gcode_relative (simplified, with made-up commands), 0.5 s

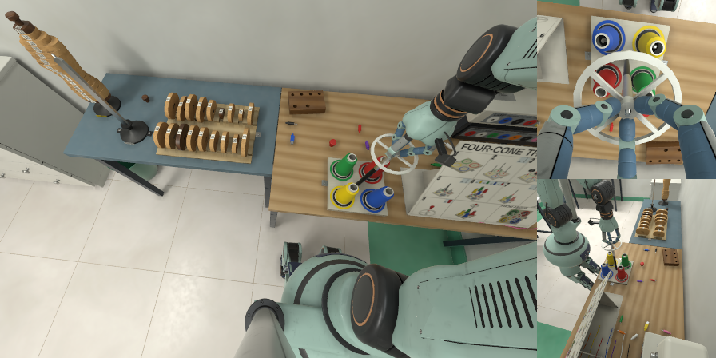R 326 -86 280, -1 0 -100, 40 92 0, 16, tips 0 -15 146, 16 9 146, -12 8 146. Base. Camera 29 216 740, 36 4 -93, 11 -99 0

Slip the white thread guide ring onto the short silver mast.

G91 G1 X0.1 Y0.5 Z-2.5 A0.0 B0.0 C0.0 S0.2
M100 (thumb) 0.0 1.6 -0.3
M100 (index) -3.2 -1.1 -1.7
M100 (middle) 2.1 -1.9 -1.0
